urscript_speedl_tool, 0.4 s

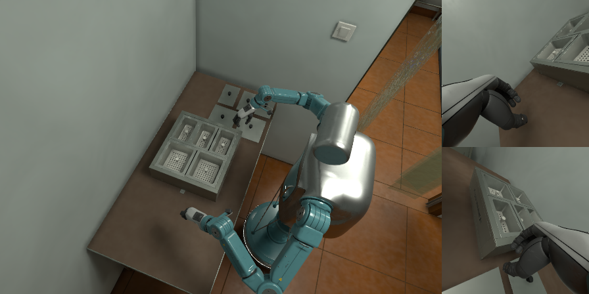R 213 1275 923, 1 100 -2, -95 0 -30, 32, tips 15 23 125, 21 71 126, 4 70 126. L -39 1218 363, -18 98 10, 86 21 -47, 28, tips 15 -25 125, 22 -69 125, 4 -69 126. Base. Camera 1426, 6 86 51, 100 -7 0

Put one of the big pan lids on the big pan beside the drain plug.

speedl(in_tool([-0.083, -0.141, 0.063, -0.01, -0.04, 0.69]), a=5) # right
rq_move(168) # right
set_thumb([0.000, 0.000, 0.000]) # right
set_index([0.000, 0.000, 0.000]) # right
set_middle([0.000, 0.000, 0.000]) # right
speedl(in_tool([0.000, 0.000, 0.000, 0.00, 0.00, 0.00]), a=5) # left
rq_move(179) # left
set_thumb([0.000, 0.000, 0.000]) # left
set_index([0.000, 0.000, 0.000]) # left
set_middle([0.000, 0.000, 0.000]) # left
set_base([0.000, 0.000, 0.000])
